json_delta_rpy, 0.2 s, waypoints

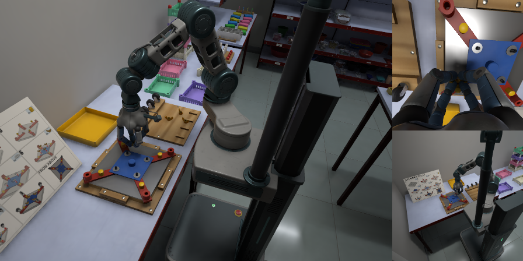R 410 118 69, 0 0 -100, 66 75 0, 11, tips 0 -13 158, 15 0 157, 0 17 158, -15 0 158. Base. Camera 24 777 754, 17 -75 -63, -95 -29 9

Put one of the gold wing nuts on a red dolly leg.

{"arm": {"position": {"x": 11.6, "y": 41.1, "z": 1.3}, "rotation": {"roll": 0.0, "pitch": 0.0, "yaw": 8.3}, "grip": 0.00, "thumb": {"thumb_x": 0.0, "thumb_y": 9.9, "thumb_z": -4.9}, "index": {"index_x": -9.8, "index_y": 0.0, "index_z": -4.8}, "middle": {"middle_x": 0.0, "middle_y": -14.8, "middle_z": -7.0}, "ring": {"ring_x": 13.9, "ring_y": 0.0, "ring_z": -7.0}}, "base": {"forward": -0.1, "left": 0.0, "turn_left": 0.0}}
